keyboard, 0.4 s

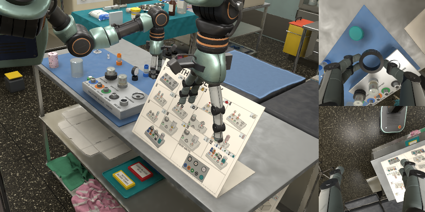R 110 372 604, 0 100 0, -34 0 94, 126, tips 0 -75 146, 12 74 147, -12 74 147. L 16 605 1303, 0 100 0, -16 0 -99, 47, tips 0 32 145, 12 -32 147, -12 -32 147. Base. Camera 736, 3 51 86, 100 -6 0

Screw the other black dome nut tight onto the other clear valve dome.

L> a51 r12 w10 q42 x15
